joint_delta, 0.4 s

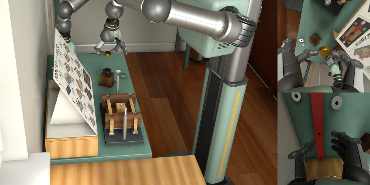R joints 98 46 -123 76 -66 13 -47, 578 -393 74, -4 1 -100, -98 20 4, 42, tips 0 -31 145, 23 28 146, 0 29 147, -23 29 147. L joints 108 -6 -99 90 -68 14 18, 445 -179 236, 4 -20 -98, 99 14 1, 25, tips 0 24 129, 23 -84 142, 0 -19 131, -23 -91 138. Torso joints 765. Base. Camera 1033 1304 1078, -38 -74 -55, -91 42 6

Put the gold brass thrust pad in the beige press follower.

R462478503441525507511501t500500500i500500500m500500500r500500500 L491591477578515497392485t500496499i500501500m500506498r500506504 B500500500
